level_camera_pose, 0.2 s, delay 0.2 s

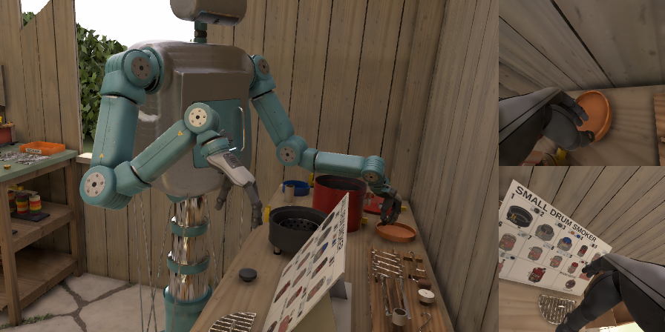R -6 346 829, 0 100 0, 76 0 -65, 96, tips 15 -12 123, 21 106 124, 4 106 125. L 513 532 1278, 0 100 0, -82 0 -58, 20, tips 15 -29 124, 21 -64 125, 4 -65 125. Base. Camera 1401, 2 27 96, 100 -6 0
R498586457500600500576500435096t500500500i500500500m500500500 L628633570500600500418500442020t500500500i500500500m500500500 B500500500

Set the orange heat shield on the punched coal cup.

L628634570500600500418500442021
